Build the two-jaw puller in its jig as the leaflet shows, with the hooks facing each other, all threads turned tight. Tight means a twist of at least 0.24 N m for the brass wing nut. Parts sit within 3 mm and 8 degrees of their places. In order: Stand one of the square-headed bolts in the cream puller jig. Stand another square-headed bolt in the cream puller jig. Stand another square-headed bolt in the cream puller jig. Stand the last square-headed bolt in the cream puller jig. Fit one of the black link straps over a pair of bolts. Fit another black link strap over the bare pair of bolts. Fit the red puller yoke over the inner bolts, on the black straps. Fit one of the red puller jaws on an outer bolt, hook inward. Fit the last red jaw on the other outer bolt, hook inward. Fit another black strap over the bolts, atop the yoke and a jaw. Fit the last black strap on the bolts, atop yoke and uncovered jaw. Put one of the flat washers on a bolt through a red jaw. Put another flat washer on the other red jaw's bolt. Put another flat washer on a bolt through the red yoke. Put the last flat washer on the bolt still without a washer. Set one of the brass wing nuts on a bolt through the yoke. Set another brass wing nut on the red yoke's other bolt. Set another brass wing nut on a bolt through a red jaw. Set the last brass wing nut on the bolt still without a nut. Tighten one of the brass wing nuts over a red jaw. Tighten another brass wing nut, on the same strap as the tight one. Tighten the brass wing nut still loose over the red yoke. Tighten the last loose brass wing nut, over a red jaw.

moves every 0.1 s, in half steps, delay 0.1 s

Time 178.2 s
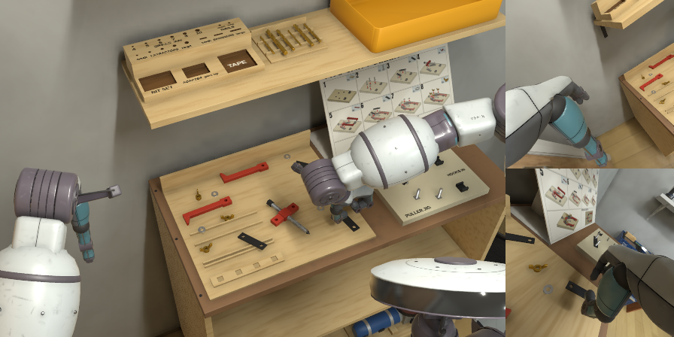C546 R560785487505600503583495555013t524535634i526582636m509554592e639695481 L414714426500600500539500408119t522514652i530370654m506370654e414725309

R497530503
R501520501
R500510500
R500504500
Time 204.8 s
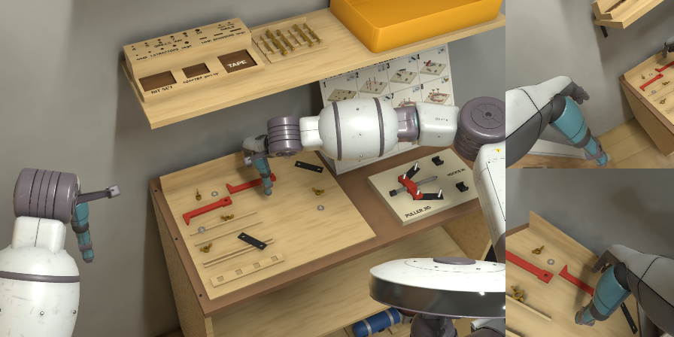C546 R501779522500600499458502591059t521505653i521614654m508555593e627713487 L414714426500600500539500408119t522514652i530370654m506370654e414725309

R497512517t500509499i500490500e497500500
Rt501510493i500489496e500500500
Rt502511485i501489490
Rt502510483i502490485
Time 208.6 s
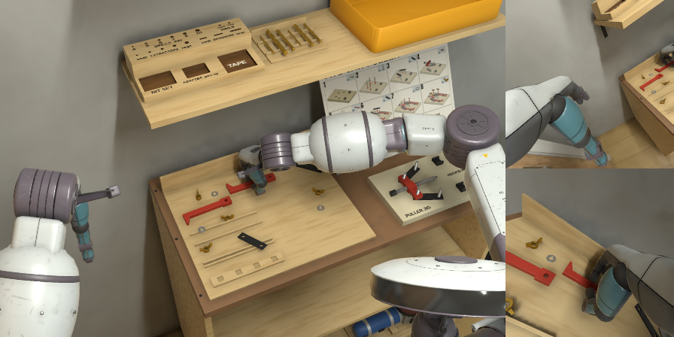C546 R498790522500600500461500592005t524538633i527572635m508554593e623718488 L414714426500600500539500408119t522514652i530370654m506370654e414724308

Rt501506498i500498498m500500496
Rt501510497i501495497
Ri501494497m500500496
R500496500t501508497i501493497m500500496
R500492500m500500496
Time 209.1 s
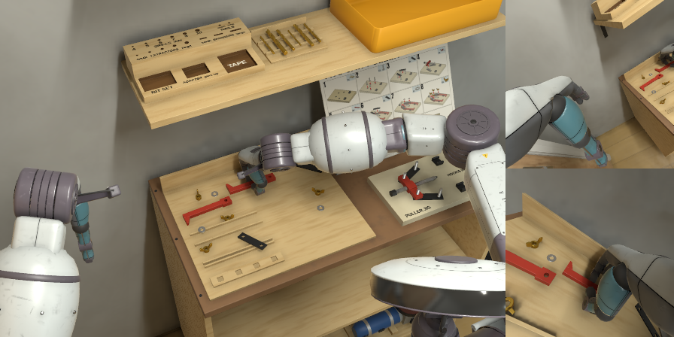C546 R498790522500600500461500592002t524541633i527572634m509555588e623718488 L414714426500600500539500408119t522514652i530370654m506370654e414724308

R500484500t501508497i502492497m500500496
R500476500m500500496
R500470500m500500496
R500468500
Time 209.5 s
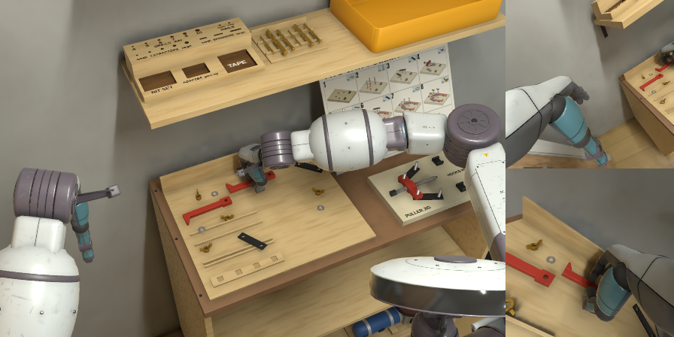C546 R498787522500600500461500592001t524542633i528572635m509555583e623717488 L414714426500600500539500408119t522514652i530370654m506370654e414724308

R500474500t501508497i500491496m500500497
hold
Rm500501498
hold
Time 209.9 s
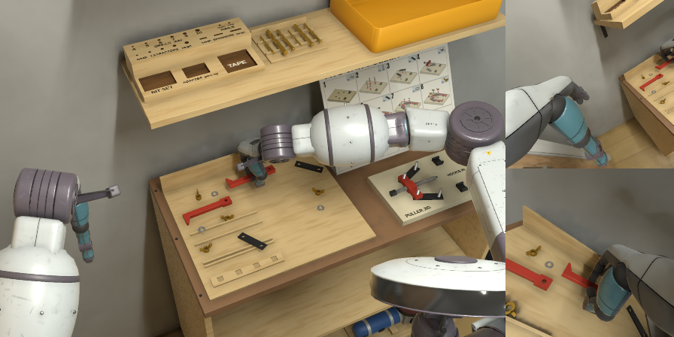C546 R498783522500600500461500592001t524541633i527572635m509555580e623716487 L414714426500600500539500408119t522514652i530370654m506370654e414724308

hold
R501486496500502500500
R506468489500508500500e501476496 Le501500499
R510464476500518500500e497472494
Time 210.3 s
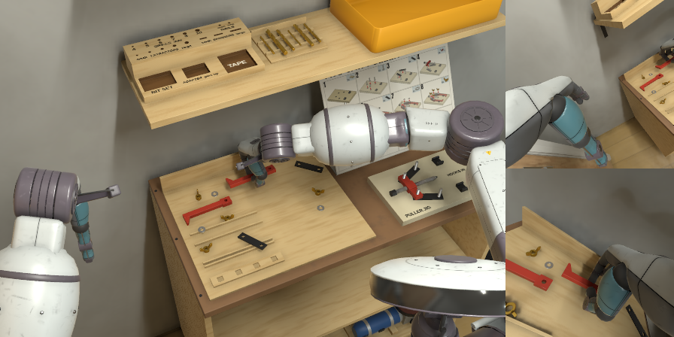C546 R498780521500600500463500593002t524541633i527572636m509556579e623713487 L414714426500600500539500408119t522514652i530370654m506370654e414724308

R518480464500530500500e492474494
R519492456500536500500 Le499504501
R521498455500538500500
R522502454500538497500
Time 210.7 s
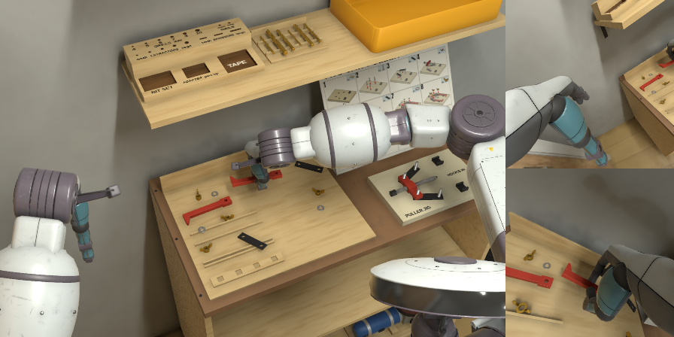C546 R503778512499600500487500599002t524541633i527572636m509556579e622710486 L414714426500600500539500408119t522514652i530370654m506370654e414725308

R521500455500538497500e476488495
R519500456500538497500e469486494
R516498462499540499500e470492495
R513498473499540499500e470494495
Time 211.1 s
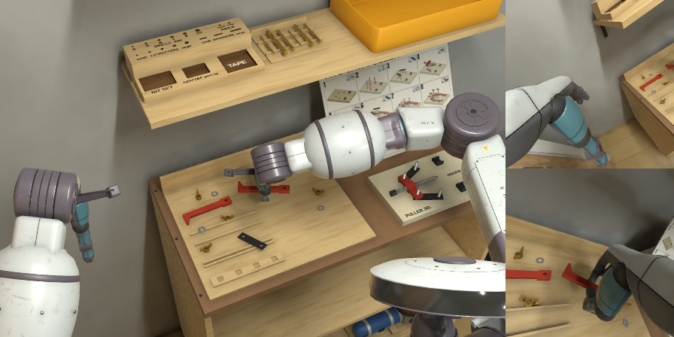C546 R507778503499600500516500599002t524541633i527572636m509556579e617708485 L414714426500600500539500408119t522514652i530370654m506370654e414725309

R510500482500538497500e465498495
R507500490500538497500e463496494
R501500499500538497500e456476487
R498500507500538497500e452466482
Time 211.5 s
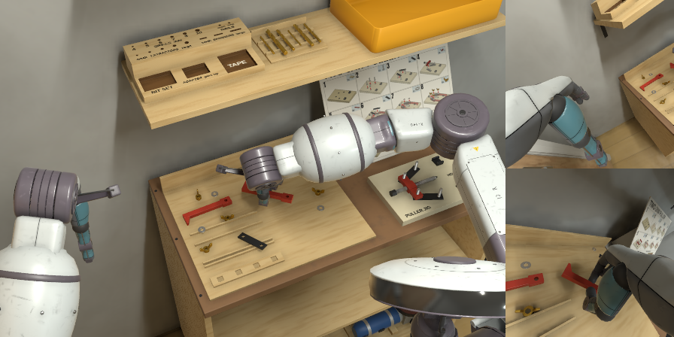C546 R509778501499600500543500590002t524541633i527572636m509556579e610705484 L414714426500600500539500408119t522514652i530370654m506370654e414725309

R494498514499538499500e452462479
R491498525499538499500e448474481
R490496535501538499500e451494486
R487498541501538499500e452512491
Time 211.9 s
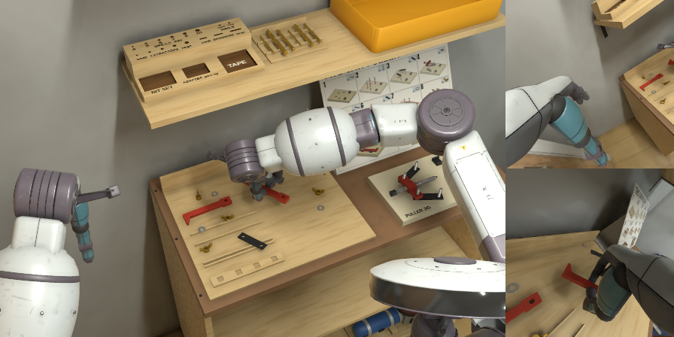C546 R507778506500600500567500574002t524541633i527572636m509556579e600701480 L414714426500600500539500408119t522514652i530370654m506370654e414724308

R484498546500538500500e451520492
R482500548500538500500e449522491
R482500548501538499500
R484512541501534499500
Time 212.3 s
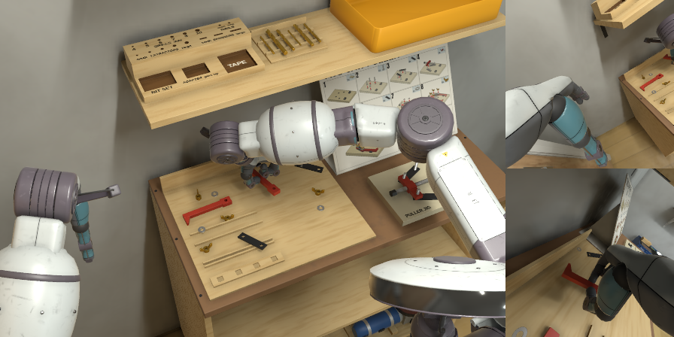C546 R503778517500600499587500549002t524541633i527572636m509556579e589706478 L414714426500600500539500408119t522514652i530370654m506370654e414725309

R487530535503528500500
R493544524503518500500
R498546510
R500536500
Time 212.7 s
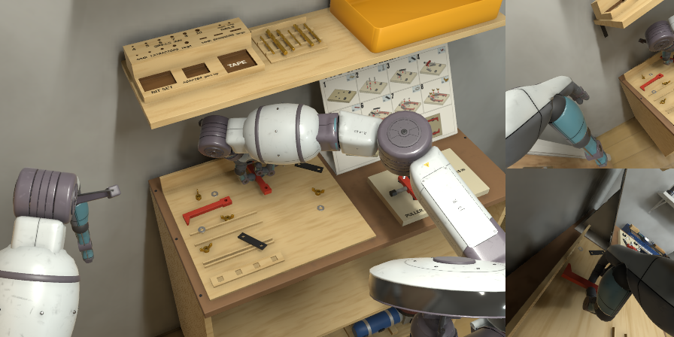C546 R501786521500600500592500539002t524541633i527572636m509556579e582714477 L414714426500600500539500408119t522514652i530370654m506370654e414725309

R501526499e499508501
R500514500
hold
hold
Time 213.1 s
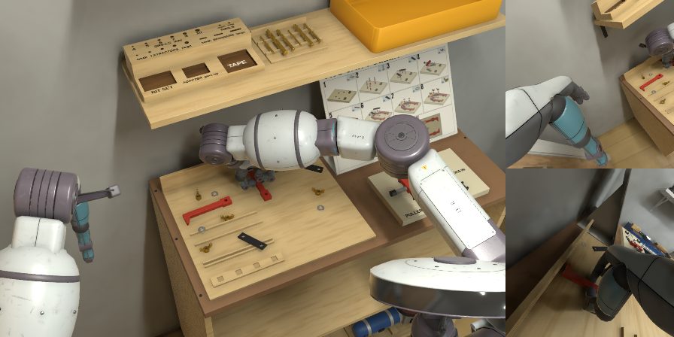C546 R501790521500600500592500539002t524541633i527572636m509556579e582715477 L414714426500600500539500408119t522514652i530370654m506370654e414725309

Ri502491495
R500502500t501504499i501496498
Rt500499500i500500501
Ri500501500
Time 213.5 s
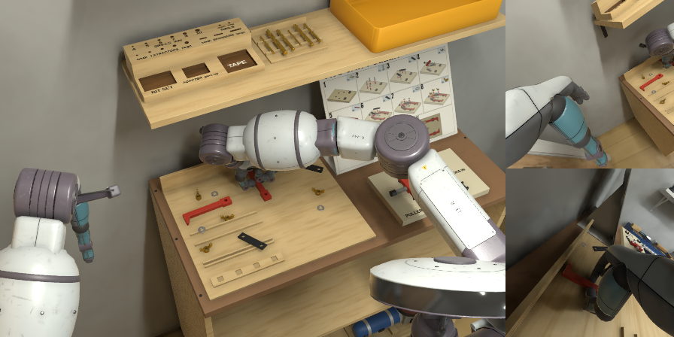C546 R501790521500600500592500539003t524540634i527572636m509556579e582715477 L414714426500600500539500408119t522514652i530370654m506370654e414725308

hold
Rt500500499i499502500
Rt500499499i499502500
Rt500495500i499507500m500500501
Rt501494500i499509500m500499507
